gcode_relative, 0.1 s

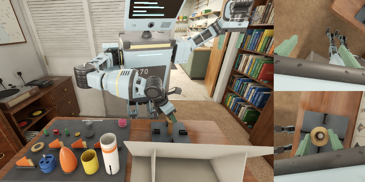R 469 -4 124, -4 50 -87, 100 10 1, 45. L 316 391 421, 0 0 -100, 0 -100 0, 110. Base. Camera 910 -275 521, -87 20 -45, 23 97 -2

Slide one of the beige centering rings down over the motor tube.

T1 G91 G1 X0.0 Y0.0 Z0.0 A0.0 B0.2 C0.0 S37.6
